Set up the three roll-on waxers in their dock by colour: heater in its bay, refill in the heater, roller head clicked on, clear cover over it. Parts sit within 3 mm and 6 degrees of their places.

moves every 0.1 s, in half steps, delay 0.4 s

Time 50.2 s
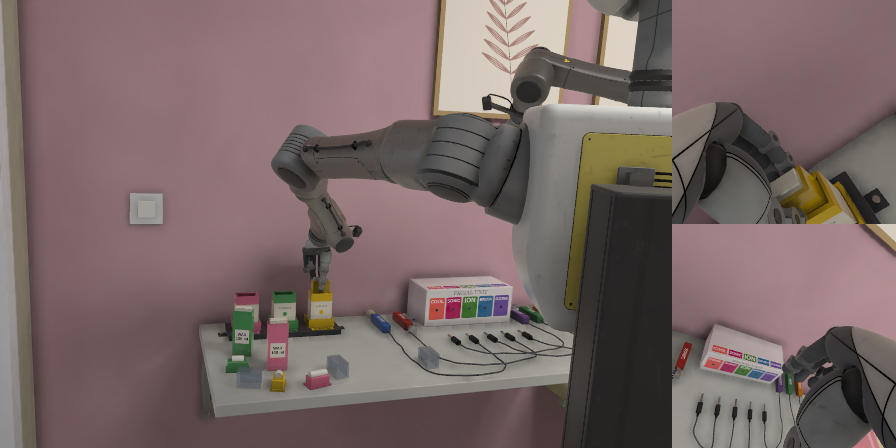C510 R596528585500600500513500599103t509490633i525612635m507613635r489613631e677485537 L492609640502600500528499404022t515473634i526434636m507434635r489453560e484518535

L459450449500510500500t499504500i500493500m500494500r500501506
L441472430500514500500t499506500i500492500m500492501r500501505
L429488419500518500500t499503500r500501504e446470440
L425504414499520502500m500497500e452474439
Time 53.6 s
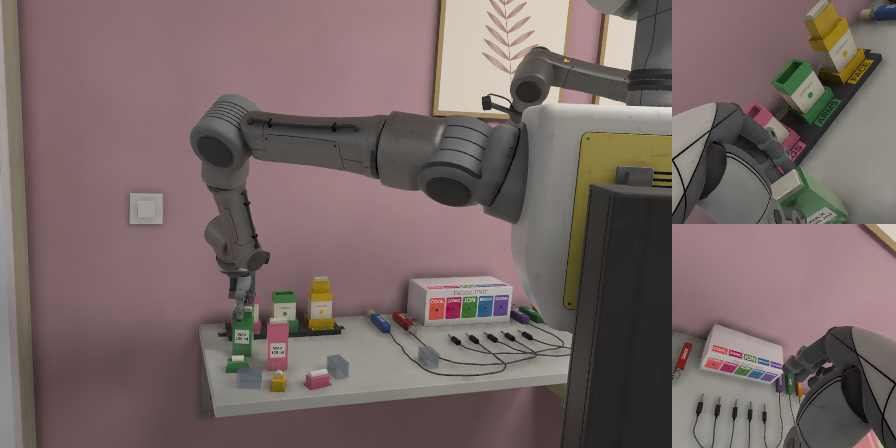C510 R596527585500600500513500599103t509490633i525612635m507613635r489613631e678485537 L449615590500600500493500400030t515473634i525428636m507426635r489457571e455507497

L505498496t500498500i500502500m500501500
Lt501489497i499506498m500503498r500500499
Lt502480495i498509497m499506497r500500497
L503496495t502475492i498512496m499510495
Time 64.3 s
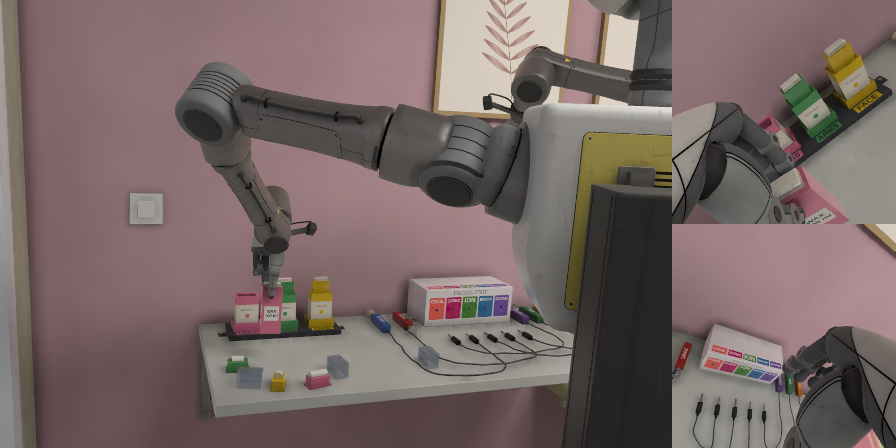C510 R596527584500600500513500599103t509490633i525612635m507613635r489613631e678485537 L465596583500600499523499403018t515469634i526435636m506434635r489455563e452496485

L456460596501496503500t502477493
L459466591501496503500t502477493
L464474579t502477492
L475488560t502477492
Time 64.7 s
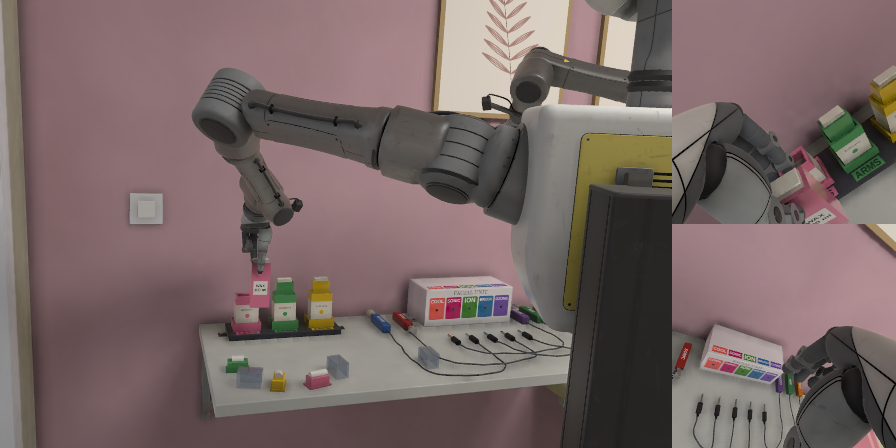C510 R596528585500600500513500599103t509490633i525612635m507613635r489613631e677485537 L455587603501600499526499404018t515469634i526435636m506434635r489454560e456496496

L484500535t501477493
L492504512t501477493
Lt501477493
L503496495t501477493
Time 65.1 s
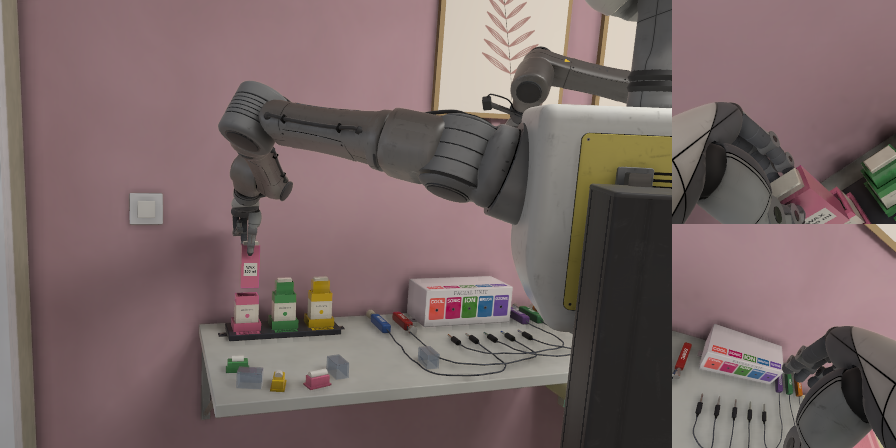C510 R596528585500600500513500599103t509490633i525612635m507613635r489613631e678485537 L446582622501600499528499404018t515469634i526435636m506434635r489454560e464500512

Lt501477493m500510496
Lt501477493
Lt501477493
Lt501477492
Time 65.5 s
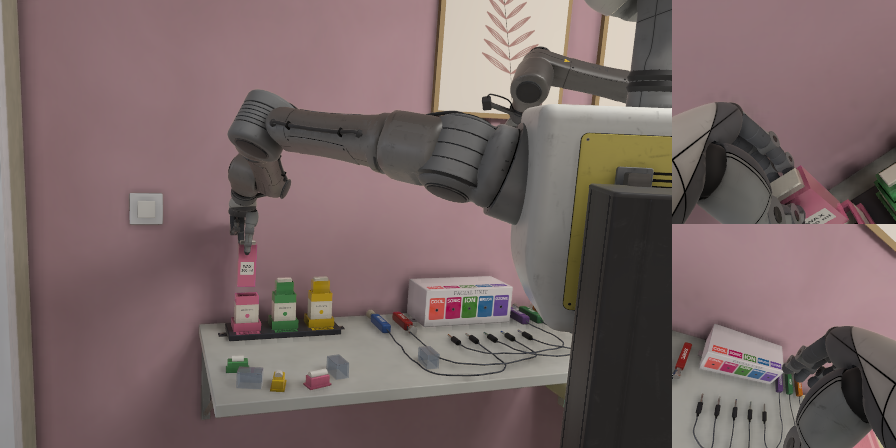C510 R596527585500600500513500599103t509490633i525612635m507613635r489613631e678485537 L444583625500600499528499404018t515470634i526435636m506434635r489454560e467503517

Lt501477492
Lt501477493
Lt501477493
L505494496t501477493
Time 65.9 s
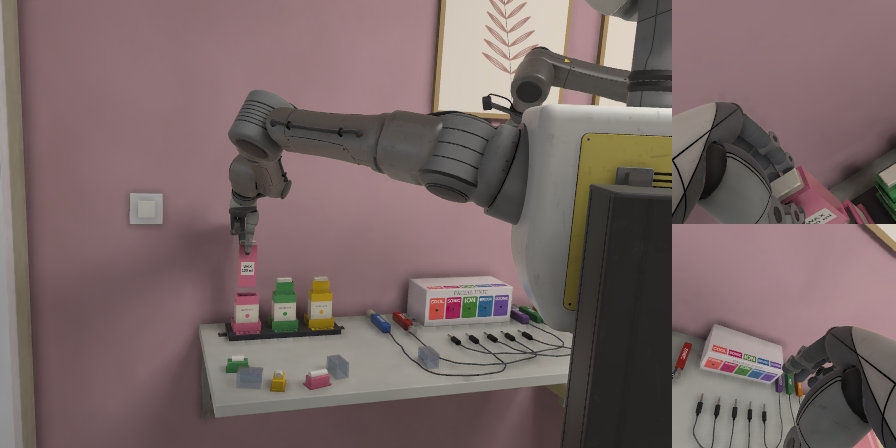C510 R596528585500600500513500599103t509490633i525612635m507613635r489613631e678485537 L445583625500600499528499404018t515470634i526435636m507434635r489454560e467503517

Lt501477493
L503506495501498498500t501477493
L502522494502494497500t501477493
L503532492502494497500t501477493
L502526494501496498500t501477493
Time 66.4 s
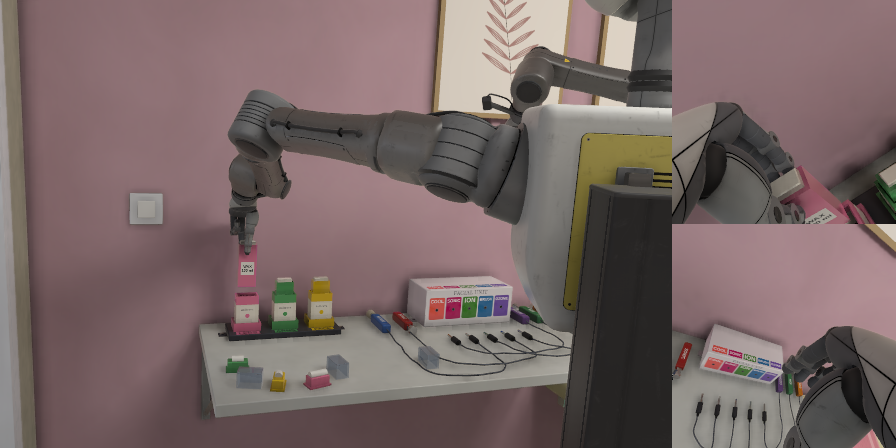C510 R596527585500600500513500599103t509490633i525612635m507613635r489613631e678485537 L445583625500600500528500404018t515470634i526435636m507434635r489454560e467503517

L502524494t501477493e511520519
L505528496t501477493e516518520
L505542496t501477493
L503556495t501477493
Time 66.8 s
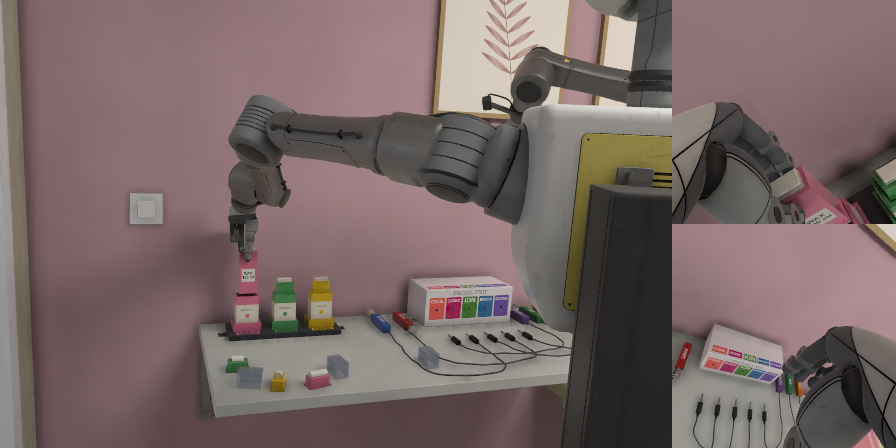C510 R596527585500600500513500599103t509490633i525612635m507613635r489613631e678485537 L445588625502600500531500405018t515470634i526435636m507434635r489454560e467505518

L503562495t501477493
L503554495t501477493
L503540495t501477493
L503524495t501477493
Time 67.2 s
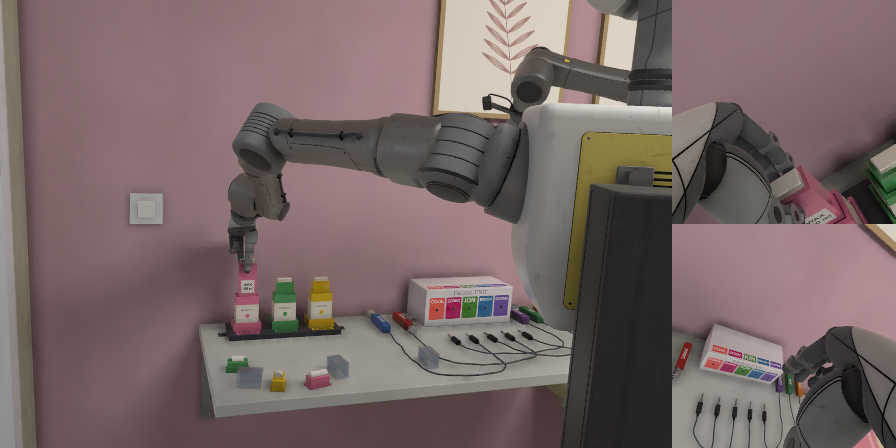C510 R596527585500600500513500599103t509490633i525612635m507613635r489613631e678485537 L445596625502600500531500405018t515470634i526435636m507434635r489454560e468509520

L506510494t501477493
L504500493t501477493
Lt501477493
Lt500477493
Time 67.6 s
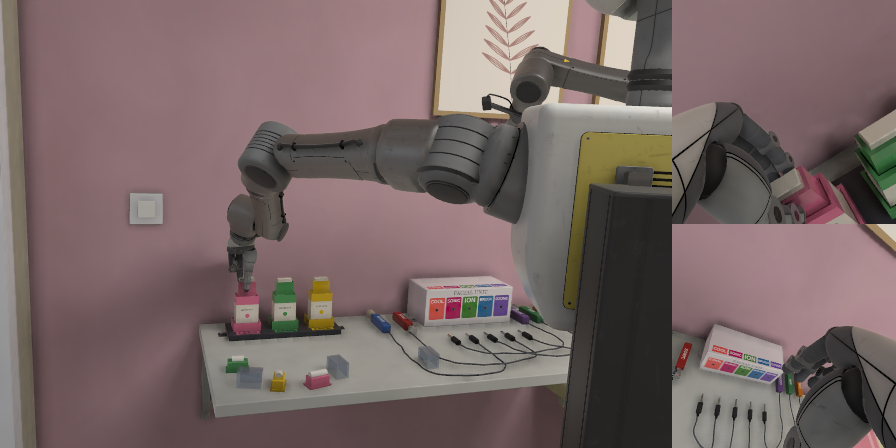C510 R596528585500600500513500599103t509490633i525612635m507613635r489613631e678485537 L444608625502600500531499405018t515470634i526435636m507435635r489454560e471517522

Lt500477493
L503500495t500488497i499507498m500505498
L503498495t500499500i500500501m500501500
L503496495t500501500i500499500m500499500
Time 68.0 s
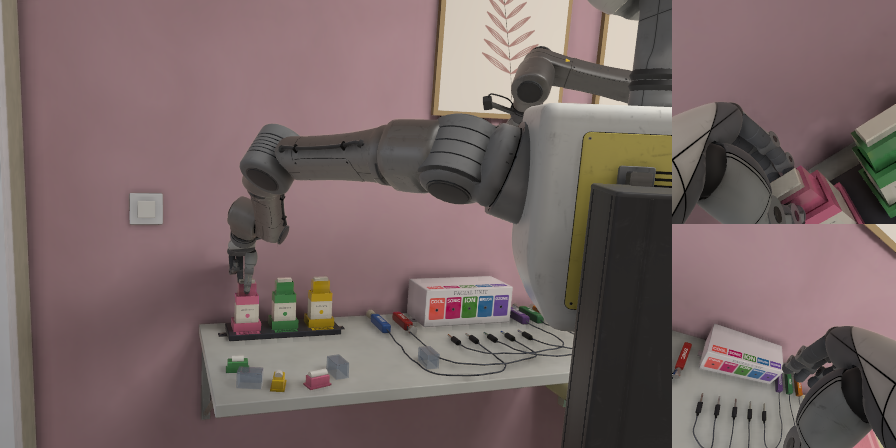C510 R596527584500600500513500599103t509490633i525612635m507613635r489613631e678485537 L445609625502600501531500405018t515470634i526436636m507435635r489454560e471518523

hold
L503490495i500499499m500499499
L503478495t500500499i500499500m500499500
L507458493t499504500i500495500m500495500
L509440489502498501500t499508500i500490500m500491500r500502505
L518440473t500502500i500495500m500496500
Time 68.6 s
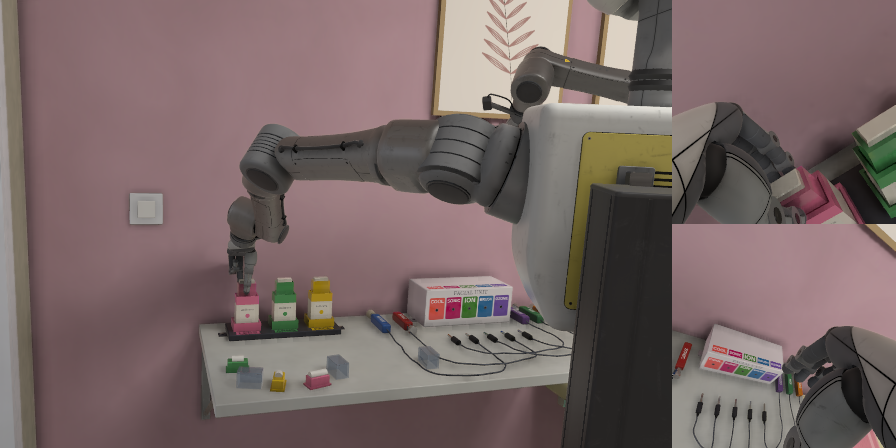C510 R596528585500600500513500599103t509490633i525612635m507613635r489613631e677485537 L445609625502600500532500405022t515472635i526434636m507433636r489454560e471518523

L532456449500496500500t500502500i500495500m500496500r500502506
L546480427498494499500t499503500i500494500m500494500r500501505
L557504411498492499500i500494500m500493500r500500505
L564520403498490499500t500502500r500500503e469484446
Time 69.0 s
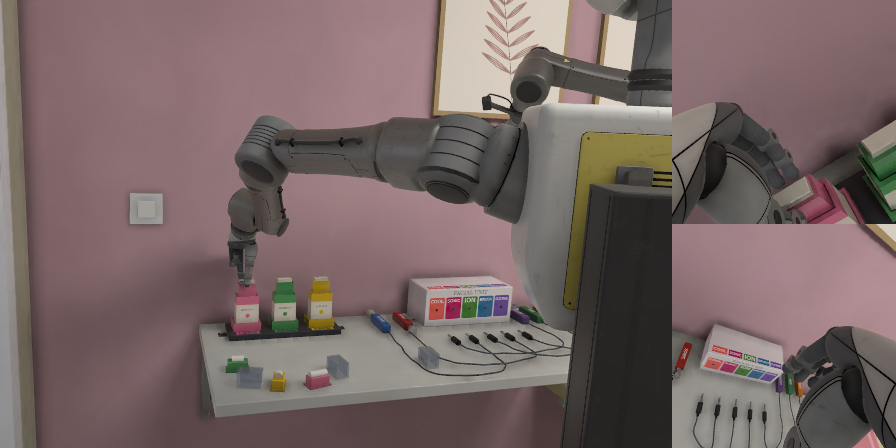C510 R596527585500600500513500599103t509490633i525612635m507613635r489613631e678485537 L445602625502600501532500405032t514476634i526428636m507428635r489455562e469513520

L566528400498490499500r500500502
L567532403498490499500t500499500
L564532403498490499500
L562534402498490499500
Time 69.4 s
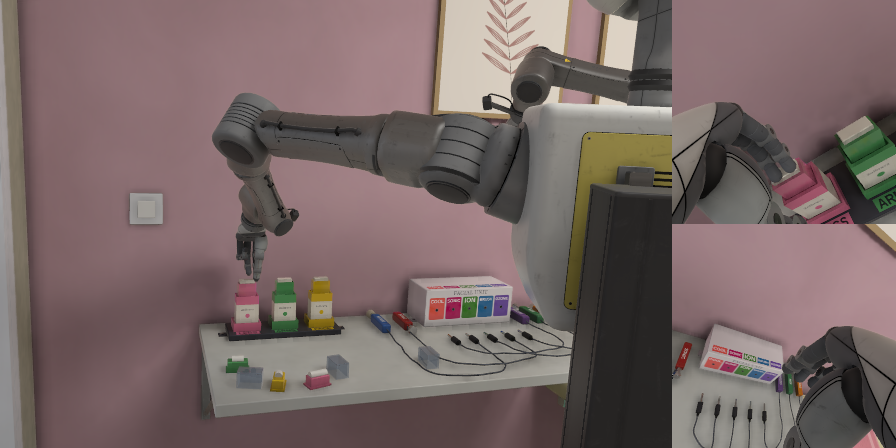C510 R596527584500600500513500599103t509490633i525612635m507613635r489613631e678485537 L453597612501600501536500407043t514480634i526421636m507421635r489457569e460505507

L562534402498490499500
L564534403497490501500
L564534403497490501500
L561536404497492501500
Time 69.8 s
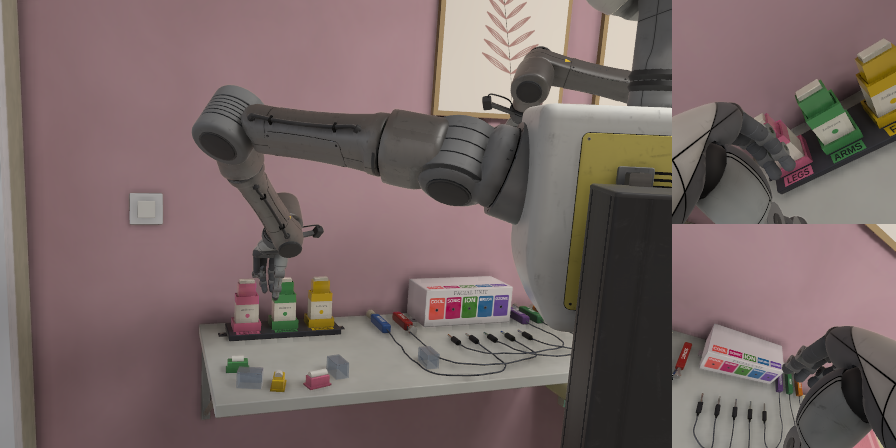C510 R596527585500600500513500599103t509490633i525612635m507613635r489613631e678485537 L467603593500600501543501410044t514479634i526420636m507419635r489457571e455503497

L561538404497492498500
L557544411498494499500e502526508
L549550422497496501500e504538515
L536548445
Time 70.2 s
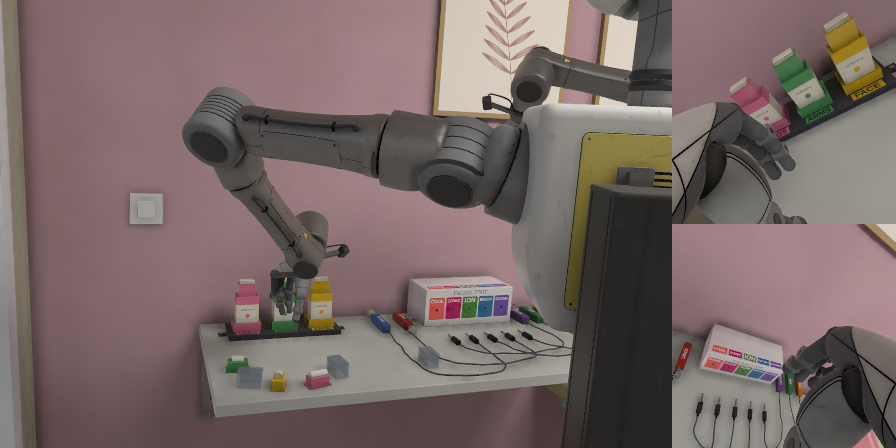C510 R596527585500600500513500599103t509490633i525612635m507613635r489613631e677485537 L480609574500600501550501413044t514479634i526420636m507419635r489457571e453505491

L522542467
L510528485
L504510493
hold
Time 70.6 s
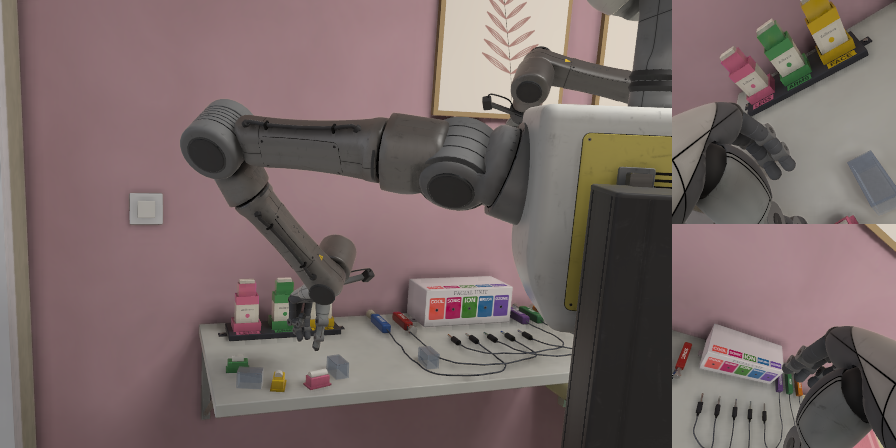C510 R596527584500600500513500599103t509490633i525612635m507613635r489613631e677485537 L491618556500600501553501415044t514479634i526420636m507419635r489457571e453510492

hold
hold
L501498498
hold
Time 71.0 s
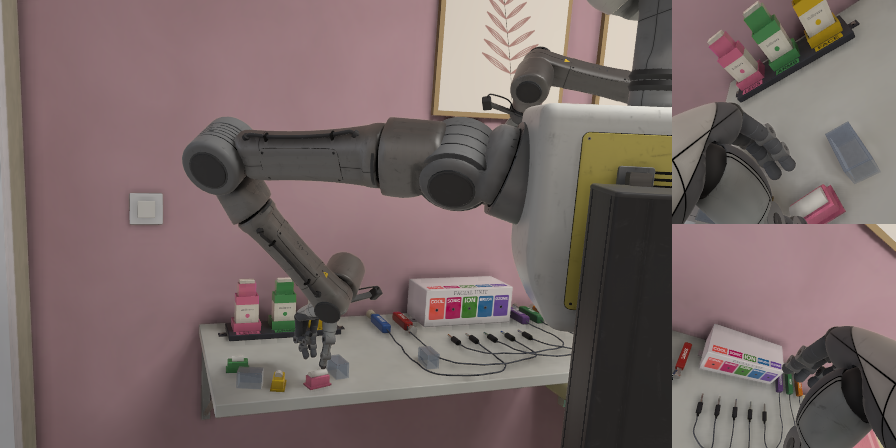C510 R596528585500600500513500599103t509490633i525612635m507613635r489613631e677485537 L494625552500600500554500416044t514479634i526420636m507419635r489457571e453516493

L500500500
hold
hold
hold
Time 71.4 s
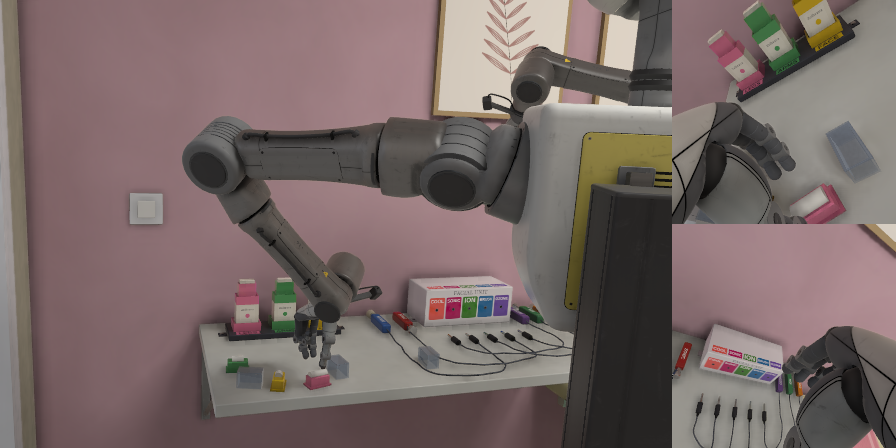C510 R596527585500600500513500599103t509490633i525612635m507613635r489613631e677485537 L494625552500600499554500416044t514479634i526420636m507419635r489457571e453516493

L502512497
L505530496t500498500i500503500m500502500
L507540497t501495500i500506500m500505500
L506540499503498499500t501495500i500506500
L504534498t501495500i500506500m500505500
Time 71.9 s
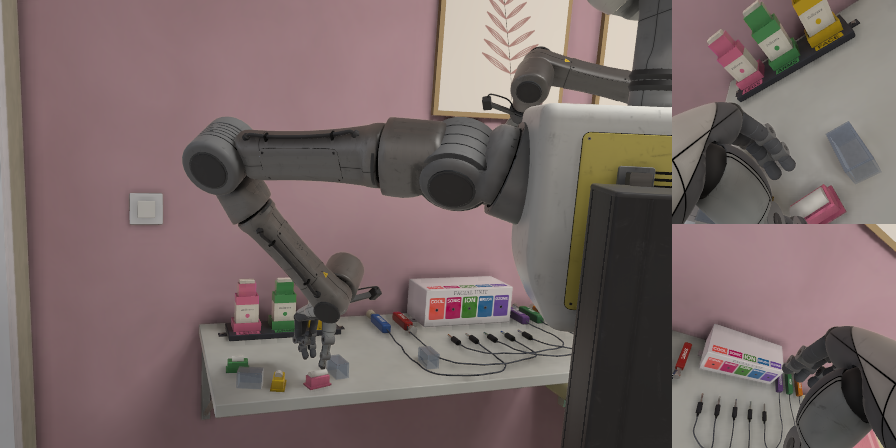C510 R596527585500600500513500599103t509490633i525612635m507613635r489613631e677485537 L494625552500600499553499416044t514479634i526420636m507419635r489457571e453516493

L501522498t501496500i500506500m500505500
L502508497t501496500i500506500m500505500
Lt501496500i500507500m500505500
Lt501496500i500507500m500505500
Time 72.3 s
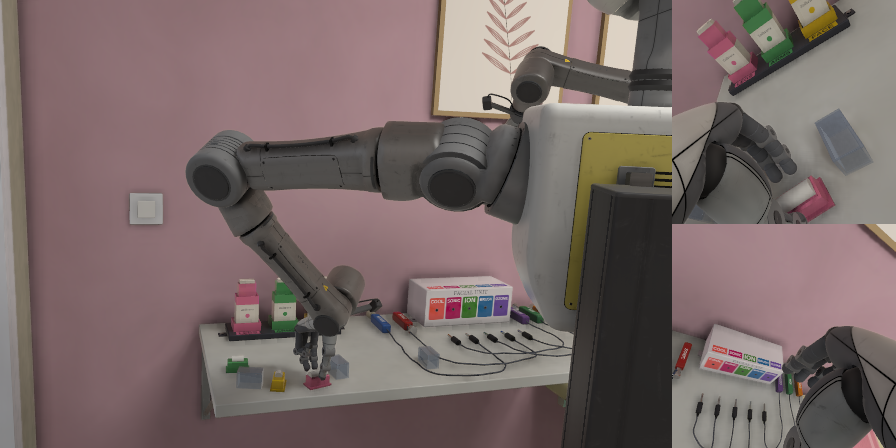C510 R596527585500600500513500599103t509490633i525612635m507613635r489613631e677485537 L495633552500600500554500416035t514475634i526425636m507423635r489457571e454522495

Lt500501500i500502499m500505500
Lm500505500
Lt500497499i499503499m500501499
Lt502481495i498510497m499505497r500500499
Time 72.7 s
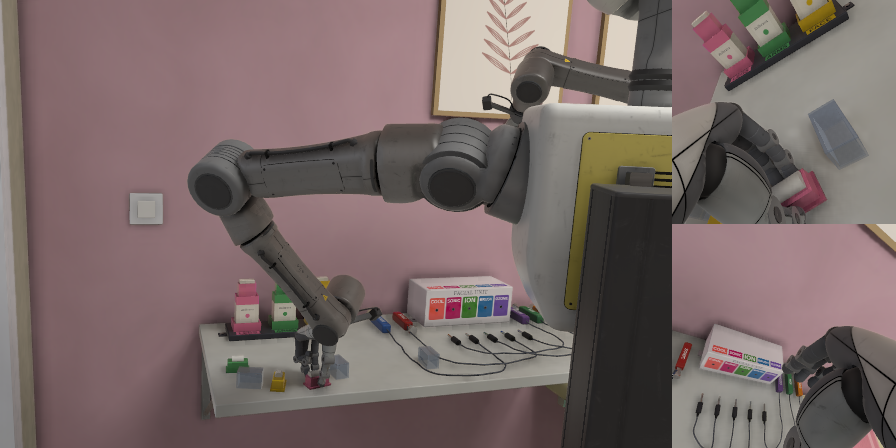C510 R596527585500600500513500599103t509490633i525612635m507613635r489613631e677485537 L495636552500600500554500416023t515471634i526432636m507429635r489457571e455525495

Lt504467489i497516495m499512494r500500497
L501496498t505459483i496521492m499517492
L501484498t505461483i496522491r500500497
L500468500500502500500t504462483r500500497
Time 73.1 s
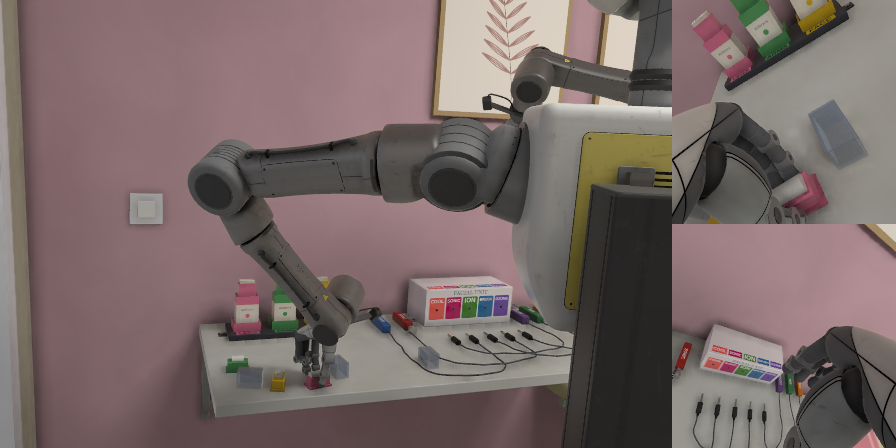C510 R596527585500600500513500599103t509490633i525612635m507613635r489613631e677485537 L495636552500600500554500416022t515472634i526435635m507434636r489457571e455525495

L492448512500504500500t504462483m498517492r500500497e493454496
L483436525500504500500t504462484r500500497
L468432548500506500500t504462484r500499497
L459436566500508500500t504462483r500499497
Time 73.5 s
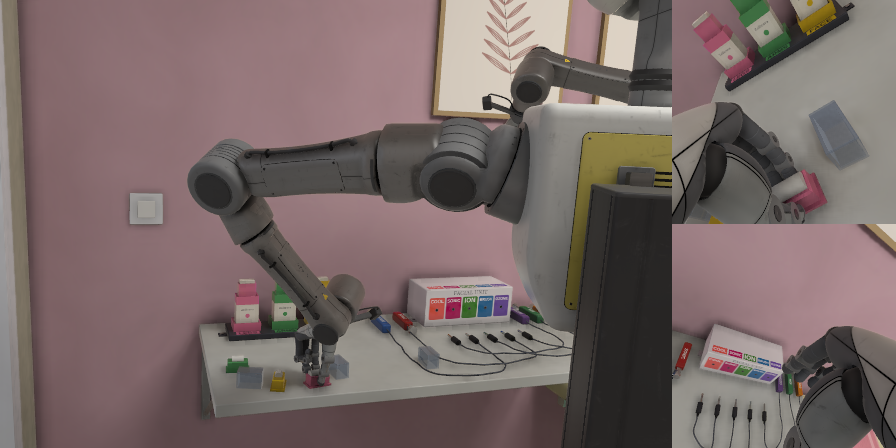C510 R596527585500600500513500599103t509490633i525612635m507613635r489613631e677485537 L495635552500600500554500416018t515468634i525435636m507434635r489457568e455524495

L449442577500510500500t504462483r500499497
L447450580500510500500t504462483r500499498
L446454582500510500500t504462483
L446456582502510501500t503462483r500498499
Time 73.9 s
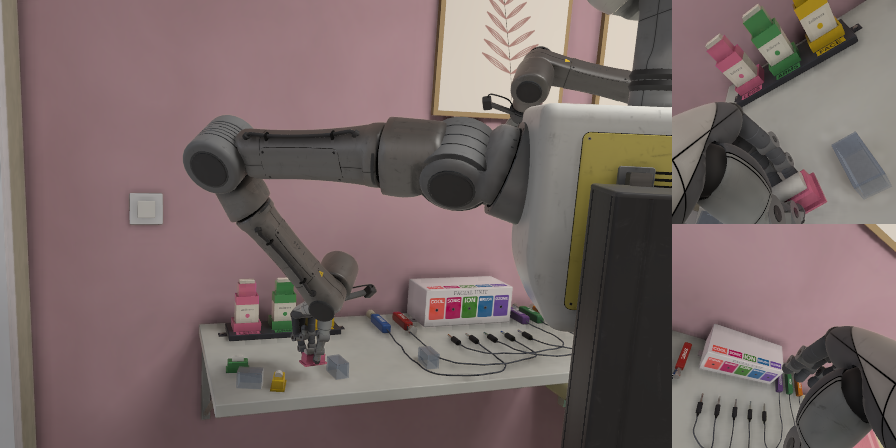C510 R596527584500600500513500599103t509490633i525612635m507613635r489613631e677485537 L491623558500600500552500414018t515468634i525435636m506434635r489456564e453514493

L447456583502512501500t503462483i497523490
L447458583502512501500t503462483e513492530
L446456582502510501500t503462483i495522491e518490538
L446456582502510501500t503461483i492520492
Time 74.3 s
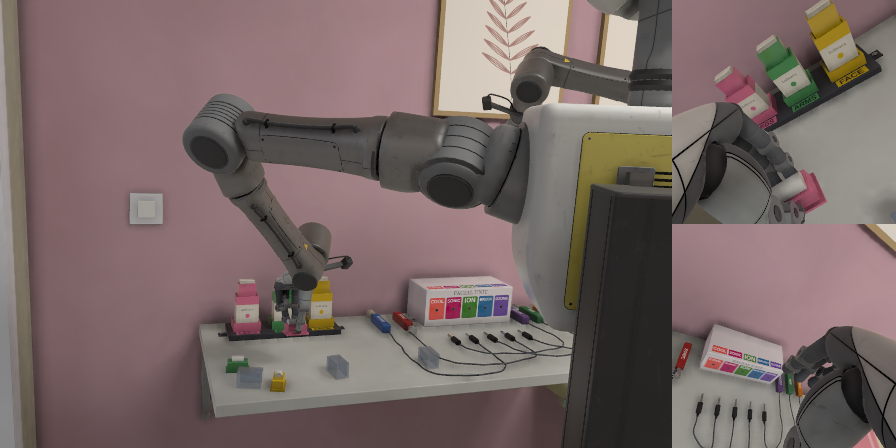C510 R596528585500600500513500599103t509490633i525612635m507613635r489613631e677485537 L479613575501600499545499411017t515468634i525435636m506434635r489455561e453506493

L449458581502510501500t503461483
L447458580502510501500t503462483i496522490
L446458582502508501500t503462483i497523490
L446460582502506501500t503462483
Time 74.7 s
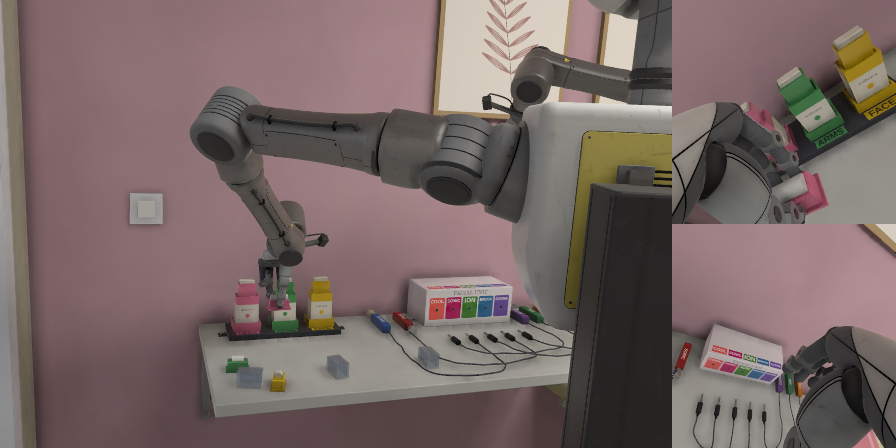C510 R596527585500600500513500599103t509490633i525612635m507613635r489613631e678485537 L467605592501600499538499407017t515469634i529437635m506434635r489453560e455503498

L450468575501504503500t503462483
L457476565501502503500t503462483
L472490546t503462483
L482502527t502462483
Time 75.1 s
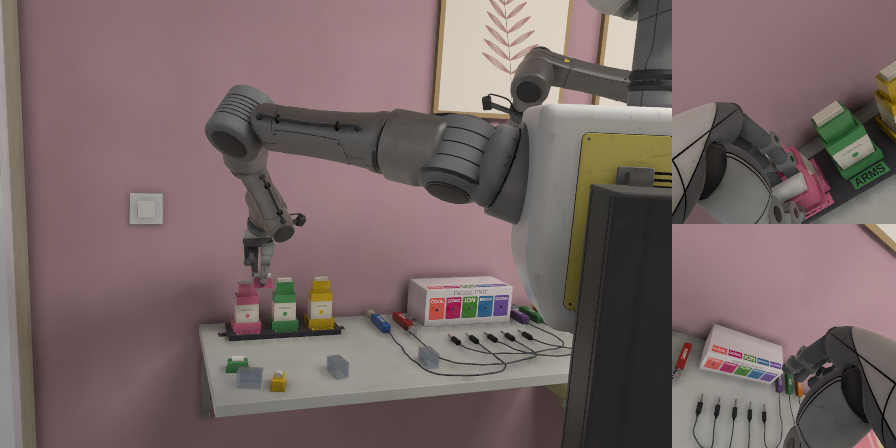C510 R596527585500600500513500599103t509490633i525612635m507613635r489613631e677485537 L455597610501600499531499405017t515469634i527436636m506434635r489453560e460502507

L492506509t502462483
Lt502462483
Lt502462483
Lt502462483
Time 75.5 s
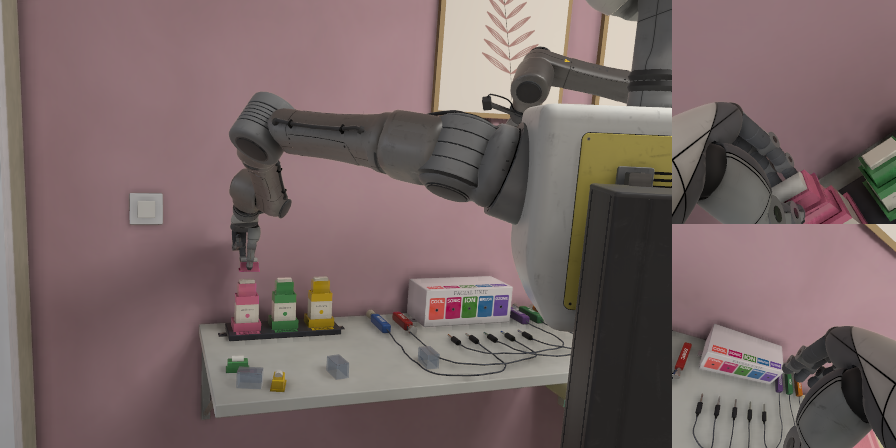C510 R596528585500600500513500599103t509490633i525612635m507613635r489613631e678485537 L446592624501600500529499404018t515469634i525435636m505434635r489453560e468505519

Lt502462484m500516493
Lt502462484
L506496494t501462484
L507496493t501462483
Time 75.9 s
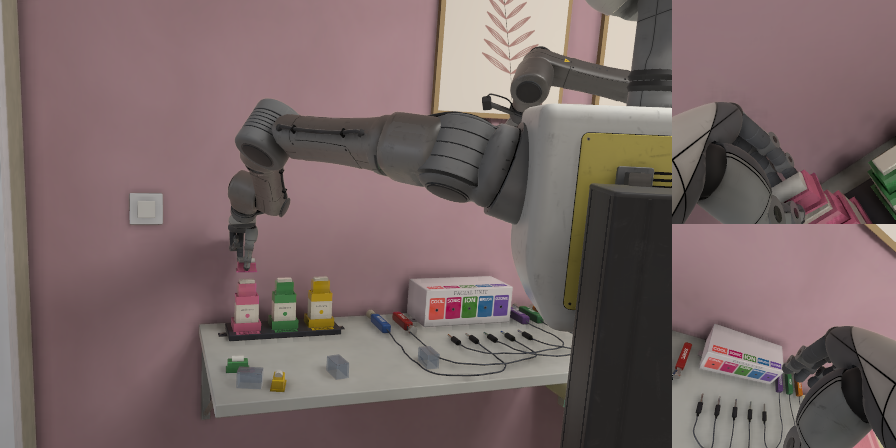C510 R596527585500600500513500599103t509490633i525612635m507613635r489613631e678485537 L444593626500600499529499404018t515469634i525436636m505434635r489453560e470507521

Lt501462484
Lt501462484
Lt501462484
L503496495t501462484
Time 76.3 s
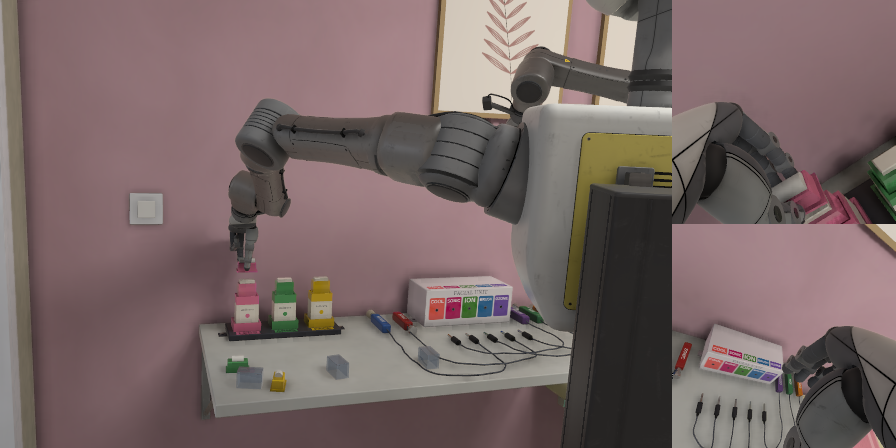C510 R596528585500600500513500599103t509490633i525612635m507613635r489613631e678485537 L445593626500600499529499404018t515469634i525436636m505434635r489453560e470507521

L503504495502498501500t500462484i496523490
L503520492504492501500t500462484e506514509
L504532491506490499500t500462484m501515493e506520509
L504528493t500462483i501525489e509520511
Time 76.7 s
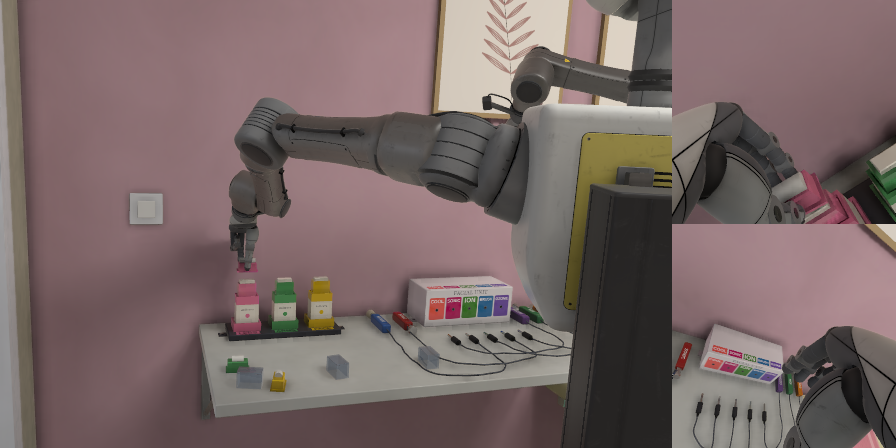C510 R596527585500600500513500599103t509490633i525612635m507613635r489613631e678485537 L445593625500600500529499404018t515469634i525436636m505434635r489453560e469507521

L503522495t499462483m500513494e511518509
L503518495t499462483e510520514
L504522493t499462484i498523490
L504530493t499462484i498523490
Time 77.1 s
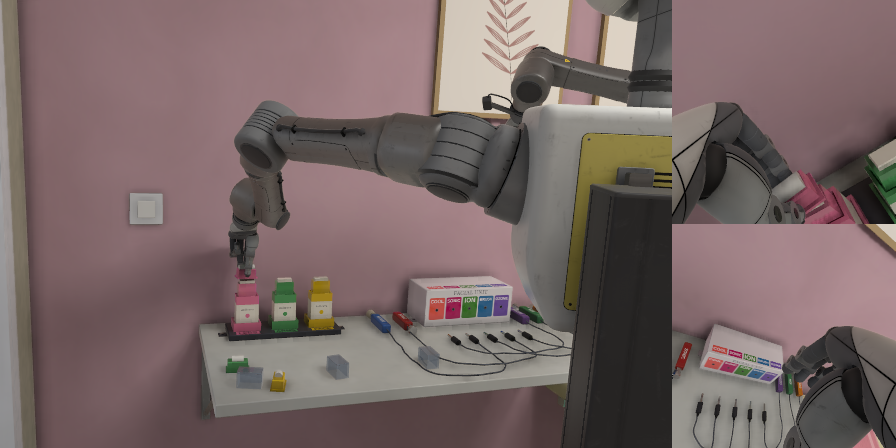C510 R596527585500600500513500599103t509490633i525612635m507613635r489613631e677485537 L445598625501600502533502406017t515469634i520435636m506435635r489453560e469508521

L503538495t505461483i500522491m500516492
L502544497t505461483
L501536496t505461483m499516492
Lt505461483
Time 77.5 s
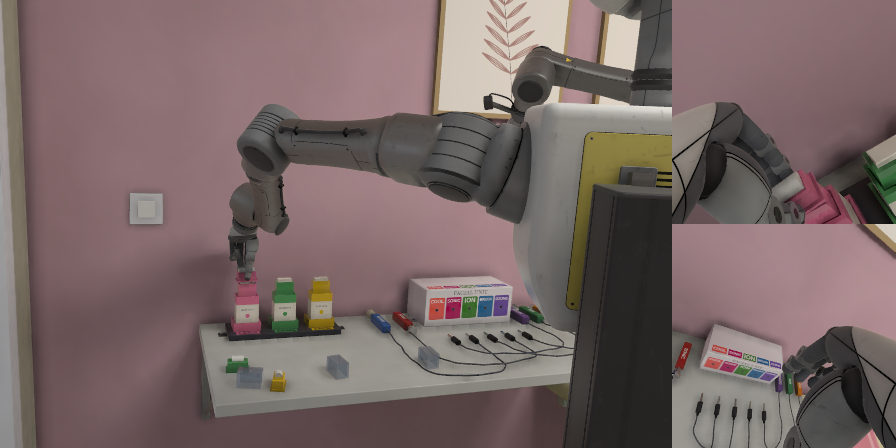C510 R597527584500600500513500599103t509490633i525612635m507613635r489613631e677485537 L445600625501600503533503406017t515469634i520435636m506435635r489453560e470510522

Lt505461483
L501534496t505461483i498521491
Lt505461483
Lt505460483
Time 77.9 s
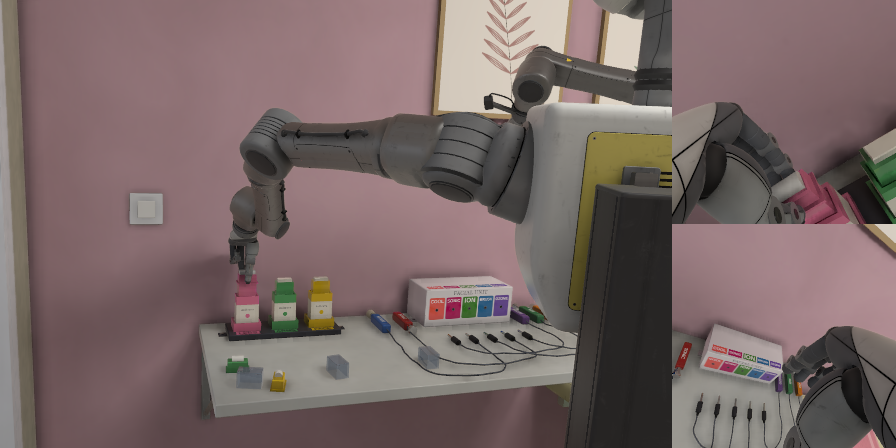C510 R597527584500600500513500599103t509490633i525612635m507613635r489613631e677485537 L445602625500600504534503406017t515469634i524436635m508435634r489453560e471512523

L502528494t505460483
L502516494t505460483
L501508496t502477493i500512496m499508497
L501504496t500498500i500501500m500501500
L503502492t500501500i499500500m500499500
